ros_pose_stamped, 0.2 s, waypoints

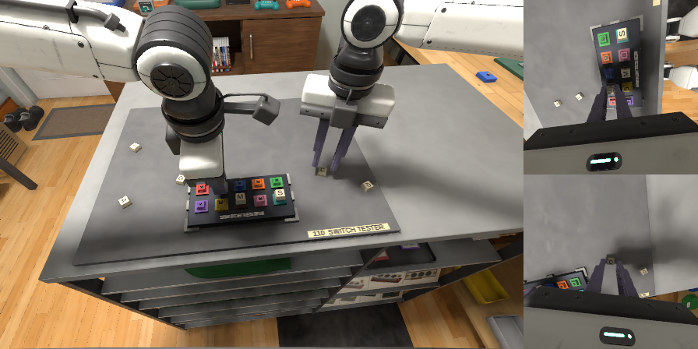R 462 -129 51, 0 0 -100, -27 -96 0, 26. L 407 79 53, 17 1 -99, -98 -11 -17, 17. Base. Head 0 52. Camera 146 0 411, 62 0 -79, 0 -100 0
right_pose: {position: {x: 0.4617, y: -0.1285, z: 0.0506}, orientation: {x: -0.990, y: 0.139, z: 0.001, w: 0.001}}
right_gripper: {position: 0.0261}
left_pose: {position: {x: 0.4073, y: 0.0793, z: 0.0528}, orientation: {x: -0.743, y: 0.663, z: -0.061, w: 0.060}}
left_gripper: {position: 0.0173}
base: {forward: 0.0000, left: 0.0000, turn_left: 0.000}
head: {pan: 0.000, tilt: 0.906}

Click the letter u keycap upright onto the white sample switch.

right_pose: {position: {x: 0.4616, y: -0.1286, z: 0.0505}, orientation: {x: -0.990, y: 0.139, z: 0.000, w: 0.001}}
left_pose: {position: {x: 0.4073, y: 0.0792, z: 0.0548}, orientation: {x: -0.743, y: 0.663, z: -0.062, w: 0.061}}
left_gripper: {position: 0.0323}
base: {forward: 0.0000, left: 0.0001, turn_left: 0.000}
